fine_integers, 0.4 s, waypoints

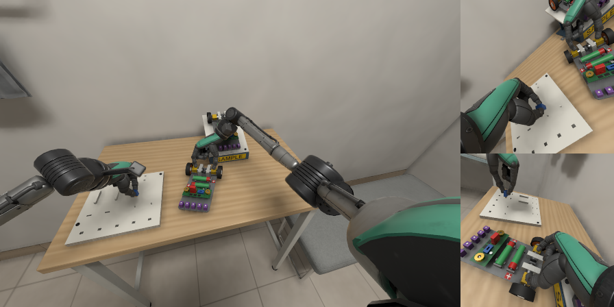R 581 -149 901, -29 17 -94, 51 86 0, 37, tips 16 11 124, 15 83 125, 6 43 75, -10 40 66, -21 39 59. L 509 91 946, 3 -1 -100, -97 25 -3, 0, tips 15 -39 124, 18 -57 125, 7 -45 63, -10 -42 57, -22 -42 51. Base. Head -24 34. Camera 117 -35 1346, 70 -34 -63, -41 -91 4
58139,-14873,90134,-7431,-27084,-1316,3663,1591,1131,12425,1507,8258,12536,634,4332,7468,-989,4002,6642,-2091,3932,5916,50869,9070,94552,-19155,24700,-364,0,1523,-3876,12369,1765,-5738,12500,672,-4492,6293,-973,-4160,5659,-2183,-4155,5114,0,0,0,-4188,6019

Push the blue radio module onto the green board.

58094,-14995,89226,-7422,-27067,-1418,3609,1187,1223,12428,1526,8284,12544,635,4333,7478,-1008,4097,6602,-2060,3932,5903,49066,-1225,94572,-18141,25305,-687,0,1976,-6183,11364,2013,-3434,11439,673,-4494,6283,-1057,-4225,5596,-2157,-4175,5084,-7,24,-3,-4166,6013
